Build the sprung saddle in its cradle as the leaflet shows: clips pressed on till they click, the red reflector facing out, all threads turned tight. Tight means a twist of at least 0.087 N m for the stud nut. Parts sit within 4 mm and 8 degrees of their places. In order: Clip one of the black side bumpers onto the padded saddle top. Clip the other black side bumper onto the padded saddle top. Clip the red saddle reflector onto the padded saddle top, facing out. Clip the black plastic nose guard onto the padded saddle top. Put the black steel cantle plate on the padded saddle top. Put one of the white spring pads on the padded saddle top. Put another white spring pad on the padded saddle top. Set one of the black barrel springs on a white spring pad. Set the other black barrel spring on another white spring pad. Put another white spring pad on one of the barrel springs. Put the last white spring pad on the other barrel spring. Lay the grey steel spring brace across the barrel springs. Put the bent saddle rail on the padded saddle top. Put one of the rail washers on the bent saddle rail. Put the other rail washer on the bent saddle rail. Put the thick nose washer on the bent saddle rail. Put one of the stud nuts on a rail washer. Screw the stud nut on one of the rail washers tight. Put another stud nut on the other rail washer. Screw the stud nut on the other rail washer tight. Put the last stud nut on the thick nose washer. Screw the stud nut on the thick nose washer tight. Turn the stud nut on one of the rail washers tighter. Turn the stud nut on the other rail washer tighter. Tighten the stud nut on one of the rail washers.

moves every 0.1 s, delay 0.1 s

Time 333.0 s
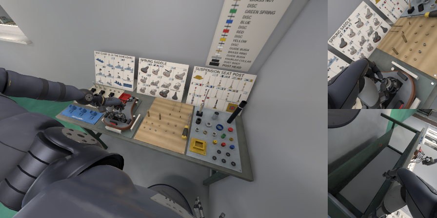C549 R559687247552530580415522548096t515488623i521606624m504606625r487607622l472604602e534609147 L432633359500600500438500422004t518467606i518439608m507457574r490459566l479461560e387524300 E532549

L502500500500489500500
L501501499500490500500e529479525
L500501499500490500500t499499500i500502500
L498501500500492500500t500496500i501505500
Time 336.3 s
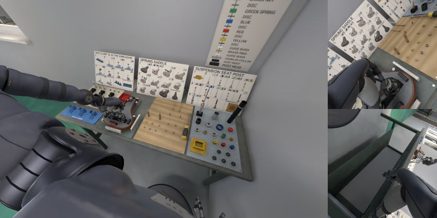C549 R559687247552530580415522547096t515488623i521606624m504606625r487607622l472604602e535609147 L432632360500600500436500423000t519464607i518443609m507455562r490457556l478458551e386525299 E532549

L501501499500510500500
L501501499499510500500
L501501498499510500500
L501501498500514500500
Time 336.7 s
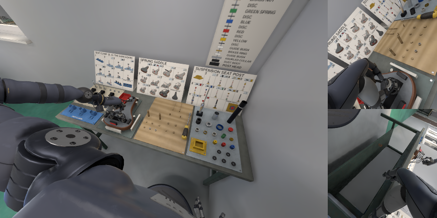C549 R559687247552530580415522547096t515488623i521606624m504606625r487607622l472604602e535609147 L432632360499600500425500434000t520464607i518444609m507455562r490457556l478458551e380536292 E532549

L502501498500521500500
L502501498500525499500
L502501497499527499500
L502501497499527500500
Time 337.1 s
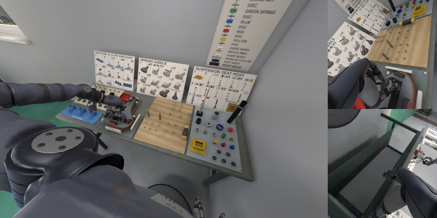C549 R559687247552530580415522547096t515488623i521606624m504606625r487607622l472604602e535609147 L433632360500600500407500463000t521464606i518444609m507455562r490457556l478458551e379544293 E532549

L502501497500526500500
L502501497500526500500
L502501497500527500500
L501501497499527500500t499477483
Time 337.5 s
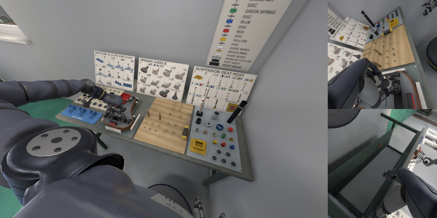C549 R559687247552530580415522547096t515488623i521606624m504606625r487607622l472604602e535609147 L433632360500600501400500501000t521464607i518444609m507455562r490457556l478458551e381548299 E532549

L501501497499526500500
L501501497500518500500
hold
hold
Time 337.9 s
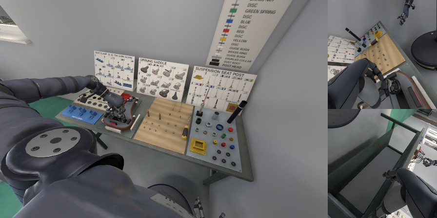C549 R559687247552530580415522547096t515488623i521606624m504606625r487607622l472604602e534609147 L433632360500600500403500525000t521464607i518444609m507455562r490457556l478458551e383550304 E532549

L500499499500500500500
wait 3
L500500499500500500500
hold
Lt498477482i506524479
hold
hold
Lt498486492i503515490
Lt500499499i501502499
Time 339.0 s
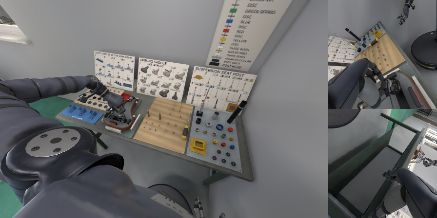C549 R559687247552530580415522547096t515488623i521606624m504606625r487607622l472604602e534609147 L433632360500600500403500525000t521464607i518444609m507455562r490457556l478458551e383550304 E532549

Lt500501500i500499500
L500500500t500503500i499497500
Lt500504500i499495500
Lt499504500i499494500m500501503r500501502l500501501
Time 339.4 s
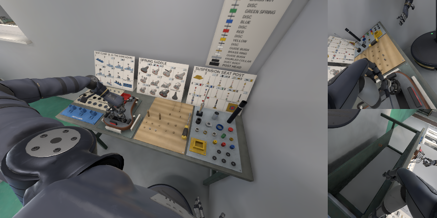C549 R559687247552530580415522548096t515488623i521606624m504606625r487607622l472604602e534609147 L433632360500600500403500525003t521466607i518441609m507455562r490457556l478458551e383551304 E532549

Lt498502500i499496499m500501506r501504504l501503503
Li500498499r500501505l501502506
L500497499t498499500i500500499m500500506r500501503l501501504
L500493498500501500500m499500506r500500506l500500502
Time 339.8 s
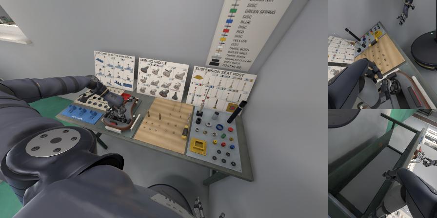C549 R559687247552530580415522548096t515488623i521606624m504606625r487607622l472604602e534609147 L433632360500600500403500525006t519468607i518438608m507456568r490459560l478460555e383550304 E532549

L503489495500500501500t499501500i500499500l500500502
L509489491500496501500m500501503r500501505
L516496486500490500500m500500502r500500502
L524510480500484500500l500500502
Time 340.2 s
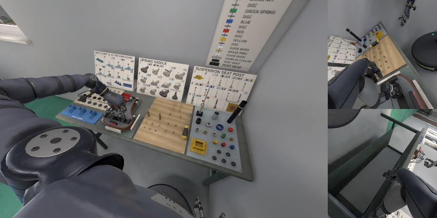C549 R559687247552530580415522548096t515488623i521606624m504606625r487607622l472604602e534609147 L437628356500600500402499519007t518469607i518437608m506457573r490460566l478460557e381548300 E532549

L530523478500479500500
L534530482500475500500
L532529488500475499500l501500501
L527524494500479499500
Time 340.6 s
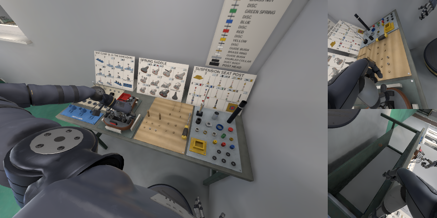C549 R559687247552530580415522548096t515488623i521606624m504606625r487607622l472604602e534609147 L450640349499600500401499485008t518469607i518436608m506456574r490460566l478460559e381547300 E532549

L522520498500483500500l501501501
L521518499501484500500
L520517500501485500500
L519515501500487499500
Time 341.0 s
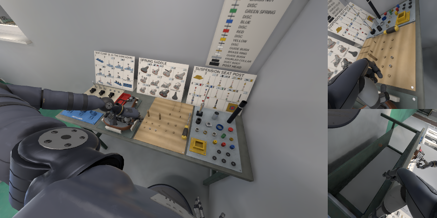C549 R559687247552530580415522548096t515488623i521606624m504606625r487607622l472604602e534609147 L459648348499600500408499462008t518469607i518436608m506456574r490460566l479461560e384550306 E532549

L518513503500488499500
L518513503500488500500
L519514504500487500500
L524515505501486500500
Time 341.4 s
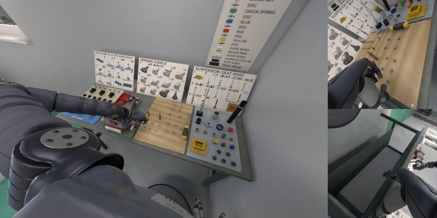C549 R559687247552530580415522548096t515488623i521606624m504606625r487607622l472604602e534609147 L467654349500600499416499446008t518469607i518437608m506456574r490460566l479461560e388557312 E532549

L527514505501487500500
L524509503501490500500
L517504501501493500500
L508501499500496500500
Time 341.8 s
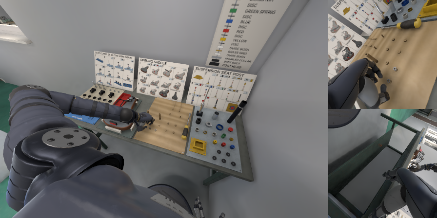C549 R559687247552530580415522547096t515488623i521606624m504606625r487607622l472604602e534609147 L477658350500600500425500434008t518469607i518436608m506456574r490460566l479461560e393565318 E532549

L502500500
L500500500
hold
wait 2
Le501495503
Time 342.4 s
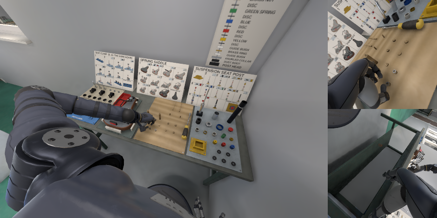C549 R559687247552530580415522547096t515488623i521606624m504606625r487607622l472604602e534609147 L477658350500600500426500433008t518469607i518436608m506456574r490460566l479461560e394565318 E532549

hold
Le503494505
hold
Le504495505
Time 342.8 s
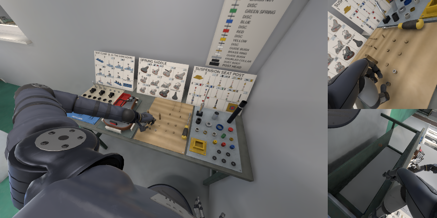C549 R559687247552530580415522548096t515488623i521606624m504606625r487607622l472604602e534609147 L477658350500600500426500433008t518469607i518437608m506456574r490460566l479461560e395563320 E532549

Le504492506
hold
Le505494506
hold
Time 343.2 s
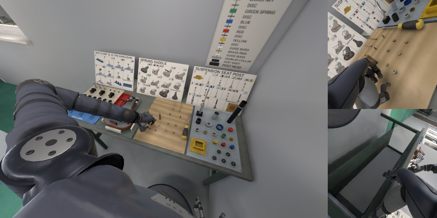C549 R559687247552530580415522547096t515488623i521606624m504606625r487607622l472604602e534609147 L477658350500600500426500433008t518469607i518436608m506456574r490460566l479461560e396561322 E532549

Le505491507
hold
hold
hold
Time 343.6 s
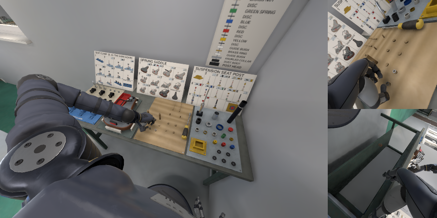C549 R559687247552530580415522548096t515488623i521606624m504606625r487607622l472604602e534609147 L477658350500600500426500433008t518469607i518436608m506456574r490460566l479461560e398558324 E532549

hold
L500508500500499500500
L501515500
L501515500501499500500
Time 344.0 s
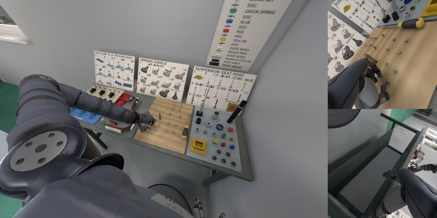C549 R559687247552530580415522548096t515488623i521606624m504606625r487607622l472604602e534609147 L477661350500600500426500432008t518469607i518436608m506456574r490460566l479461560e400560325 E532549

L501511500
L500507500e500505500
L500502500e499505498
Le499501499
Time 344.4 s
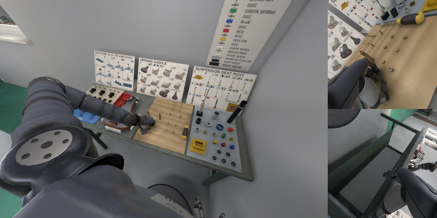C549 R559687247552530580415522548096t515488623i521606624m504606625r487607622l472604602e534609147 L477665350500600501427500432008t518469607i518436608m506456574r490460566l479461560e400562326 E532549

Lt500496500i501505500
Lt500495500i501506500
hold
Li500506499
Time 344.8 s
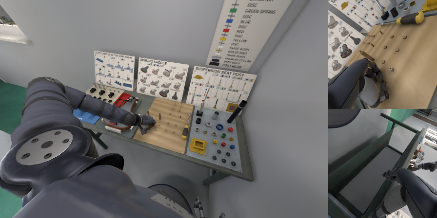C549 R559687247552530580415522547096t515488623i521606624m504606625r487607622l472604602e534609147 L477664350500600501427500432001t518465607i519442608m506456574r490460566l479461560e400562326 E532549

Li500506500
Lt500499500
Lt500501498i500502498l500500499
Lt501498497i501503497m500500497r500500497l500500498
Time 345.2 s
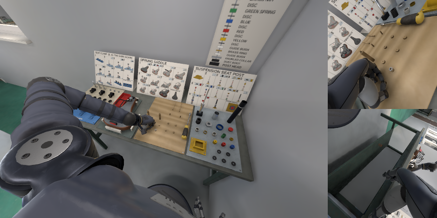C549 R559687247552530580415522547096t515488623i521606624m504606625r487607622l472604602e534609147 L477664350500600501427500432000t517466607i519445609m506456574r490460566l479461560e400562326 E532549

Ll500500497
Lt500495498i501505498m500500497r500500497
Lm500500497r500500497l501499497
Lm500500497r500500497
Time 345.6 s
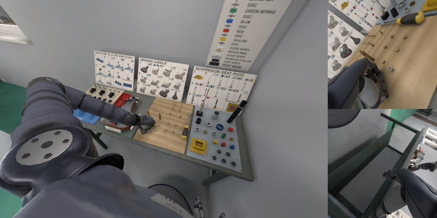C549 R559687247552530580415522548096t515488623i521606624m504606625r487607622l472604602e534609147 L477664350500600501427500432000t518465606i519445608m506456571r490460562l479461557e400562326 E532549

Lm500500497r500500497l501499498
L500500500m500500497r500500497l500500498
L500496500
L499491500500499500500i501505497m500500497r500499497l500500498
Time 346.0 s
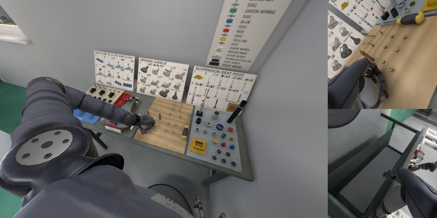C549 R559687247552530580415522548096t515488623i521606624m504606625r487607622l472604602e534609147 L477664350500600501427500432000t517465606i519445608m506456567r491460559l479460554e400561325 E532549

L497485500500496500500e491497491
L493481502500491500500m500500497l500499498e488496488
L486477503499484500500
L480475505500478500500t501495498m500499498r499499499
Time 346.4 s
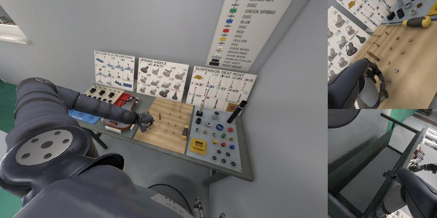C549 R559687247552530580415522548096t515488623i521606624m504606625r487607622l472604602e534609147 L474656351500600500437500423000t517465606i519445608m506456564r491459557l479459552e395559320 E532549

L476475505500473500500
L474475506500471500500r499499499l500499499
L474477506500470500500
L474479506500469500500
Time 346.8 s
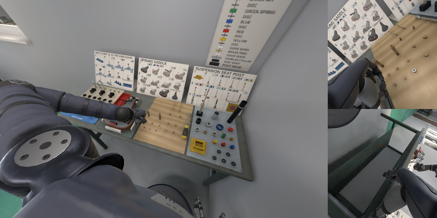C549 R559687247552530580415522548096t515488623i521606624m504606625r487607622l472604602e534609147 L463645353500600500474500403000t518466606i519445608m506455563r490458556l478458551e388556313 E532549

L475481506500469501500
L476482505500469501500
L476482506500469500500
L476483506500470500500
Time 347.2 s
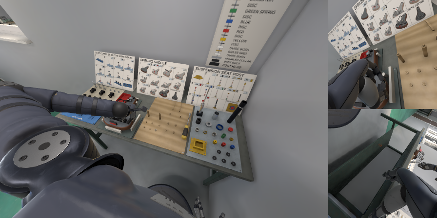C549 R559687247552530580415522548096t515488623i521606624m504606625r487607622l472604602e534609147 L452637356501600501520500402000t518466606i519445608m506455563r490458556l478458551e386555310 E532549

L475484506499470501500
L475485506499469501500
L475485506500469500500
L475486506500469500500
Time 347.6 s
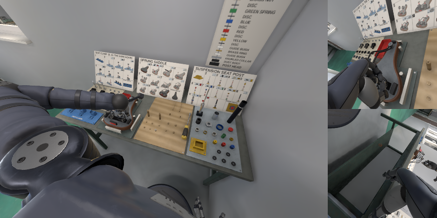C549 R559687247552530580415522548096t515488623i521606624m504606625r487607622l472604602e534609147 L443631358500600500556500417000t518466606i519445608m506455563r490458556l478458551e386555309 E532549

L474486507500469501500
L474486507500469501500
L472487507500469500500
L470489507499470500500
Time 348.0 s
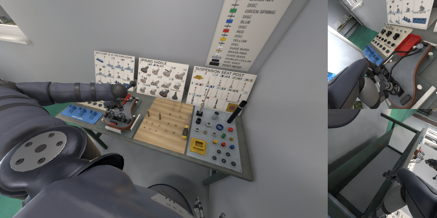C549 R559687247552530580415522548096t515488623i521606624m504606625r487607622l472604602e534609147 L430625361501600501590500456000t518466606i519445608m506455563r490458556l478458551e386554310 E532549

L467491508499470501500
L466495508500470501500
L469503507500473500500
L473511506500478500500
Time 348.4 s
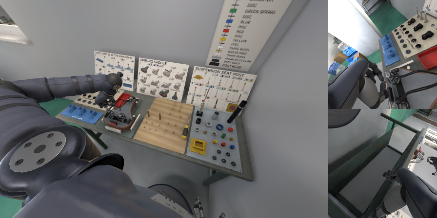C549 R559687247552530580415522548096t515488623i521606624m504606625r487607622l472604602e534609147 L416623364500600500600500498000t518466606i519445608m506455563r490458556l478458551e386554309 E532549

L483516504500483501500
L492516502500488501500
L498510500500494500500
L500503500
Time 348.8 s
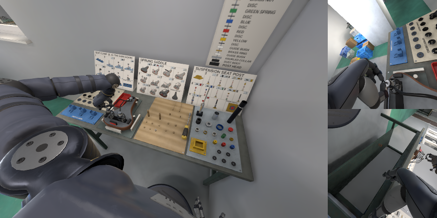C549 R559687247552530580415522547096t515488623i521606624m504606625r487607622l472604602e534609147 L411629365500600500599500517000t518466606i519445608m506455563r490458556l478458551e388554312 E532549

hold
hold
L499501500500501500500
L499502501
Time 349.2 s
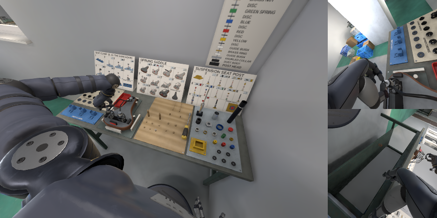C549 R559687247552530580415522548096t515488623i521606624m504606625r487607622l472604602e535609147 L411629365500600500599500517000t518466606i519445608m506455563r490458556l478458551e388555312 E532549

L499503501500501500500
L499504500
L500505500
L500505500500503500500
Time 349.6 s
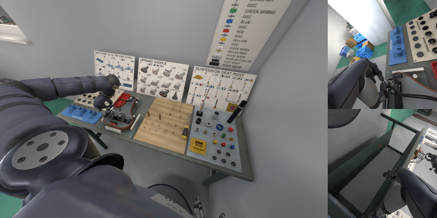C549 R559687247552530580415522548096t515488623i521606624m504606625r487607622l472604602e534609147 L411631365500600500599500516000t518466606i519445608m506455563r490458556l478458551e388555312 E532549

L500503501500519500500
L499501501500536500500t501496499r500499500
L499501501500544500500
L499501502500547500500
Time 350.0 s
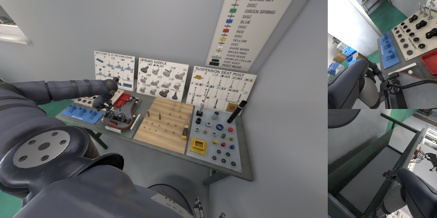C549 R559687248552530580415522548096t515488623i521606624m504606625r487607622l472604602e534609147 L410631366500600500596500473001t518466606i519445608m506455563r490457556l478458551e383553305 E532549

L500501502500549500500
L500501502501549500500e483491459
L501501501501549500500
L501501501500549500500
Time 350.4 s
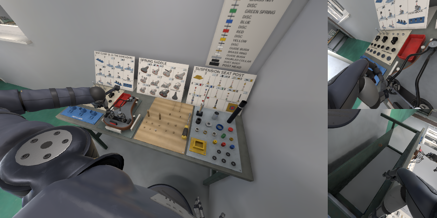C549 R559687248552530580415522548096t515488623i521606624m504606625r487607622l472604602e534609147 L410631367500600500555500416001t518466607i519445608m506455563r490457556l478458551e377549289 E532549

L501501501500549500500
L502501501500547500500
L501501500500536500500
L501501500500524499500
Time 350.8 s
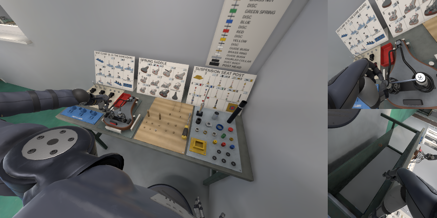C549 R559687247552530580415522548096t515488623i521606624m504606625r487607622l472604602e535609147 L411631367499600500493500400000t518465607i519445608m506455563r490457556l478458551e376541283 E532549

L501501500500518499500e503488505
L501501500500517500500
L501501500500516500500
L501501500500510500500
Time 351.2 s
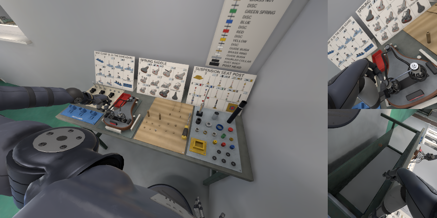C549 R559687247552530580415522548096t515488623i521606624m504606625r487607622l472604602e535609147 L411632367500600500470500405000t518466607i519445608m506455563r490457556l478458551e377537285 E532549

L501501500501504500500
hold
hold
L500501500499501500500
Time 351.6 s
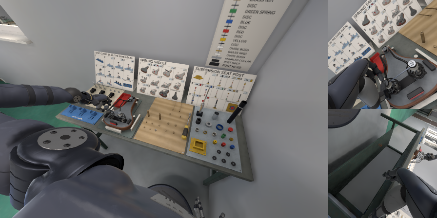C549 R559687247552530580415522548096t515488623i521606624m504606625r487607622l472604602e534609147 L411632367500600501464501407001t518466607i519445608m506455563r490457556l478458551e378535286 E532549

Lt500498499i500502499
L500501499499495500500t500501500i500499500
L500501499500488500500t500502500i500498500
L500500499500485500500t500504501i500496500
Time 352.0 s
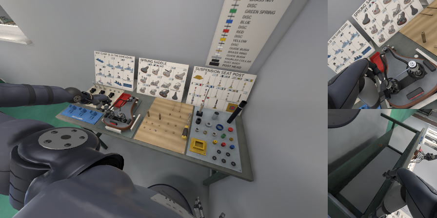C549 R559687247552530580415522548096t515488623i521606624m504606625r487607622l472604602e534609147 L411632367500600500470500405002t518466607i519444608m506455563r490457556l478458551e378534286 E532549

L499499500500485500500t500503500
L499499500500485500500t500501500i499497500m500500501r500500501l500500501
L499499500500484500500t500498499i499498500m500501505r500502504l500501504
L500499500501484500500m500501506r500501503l501503504
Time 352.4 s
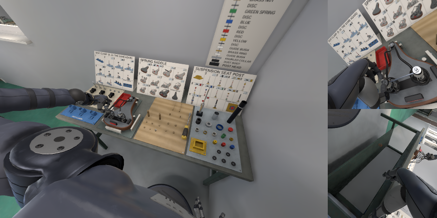C549 R559687247552530580415522548096t515488623i521606624m504606625r487607622l472604602e535609147 L411632367500600500493500400005t518468607i518440608m506455564r490458557l478459552e376540283 E532549

L500500500500474500500i500499500m500500506r500502506l500501504
L500500499500459500500m500500503r500501505
L500499499500448500500m500500502r500500504l500500502
L500499499500443500500m500500502r500500502l501500502
